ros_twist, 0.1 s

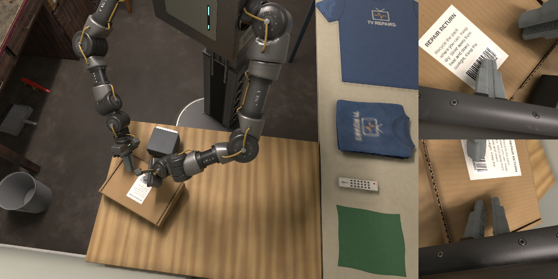R 593 4 88, 49 53 -69, 78 9 62, 12. L 586 90 84, 32 -42 -85, -80 -60 0, 0. Base. Camera 693 493 1295, -31 -23 -92, -60 80 1

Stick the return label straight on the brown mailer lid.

right_twist: {linear: {x: 0.000, y: 0.000, z: 0.000}, angular: {x: 0.00, y: 0.00, z: 0.00}}
right_gripper: {position: 0.012}
left_twist: {linear: {x: -0.025, y: 0.000, z: 0.003}, angular: {x: 0.00, y: 0.00, z: 0.00}}
left_gripper: {position: 0.000}
cmd_vel: {linear: {x: 0.000, y: 0.000}, angular: {z: 0.00}}
